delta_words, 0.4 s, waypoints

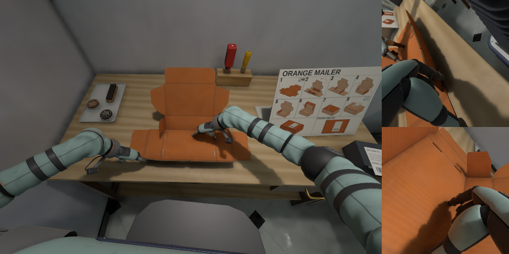R 56 646 371, 0 100 4, -98 0 20, 65, tips 12 -14 102, 13 91 103, 5 36 63. L -237 616 244, -14 98 11, -99 -14 -8, 61, tips 13 11 103, 13 -88 104, 5 -37 62. Base. Head 5 52. Camera 655, 0 83 55, 100 1 0

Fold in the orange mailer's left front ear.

R right 2 down 12 near 1 tipleft 1 close 16t501508502i501502499m500500500 L right 25 up 12 away 46 tipnear 3 ccw 3 tipright 9 close 1t500500500i500499500m501500500 B500500500 E499499
